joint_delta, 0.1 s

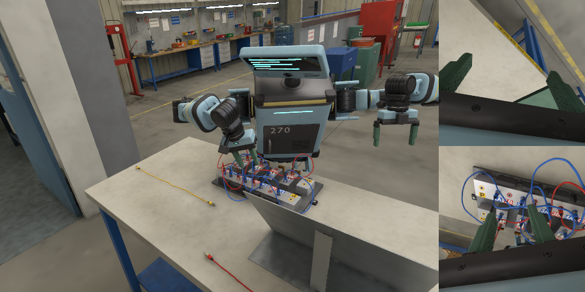R joints 133 43 -92 88 -58 93 59, 511 -197 221, -15 31 -94, -21 -94 -27, 46. L joints 138 77 -85 132 -77 100 -124, 372 335 208, 20 0 -98, 0 100 0, 110. Torso joints 419. Base. Camera 1287 -168 686, -88 -14 -45, -11 99 -10

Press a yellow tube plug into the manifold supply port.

R498575520564464479422500 L500500499500500500500500 B500500500
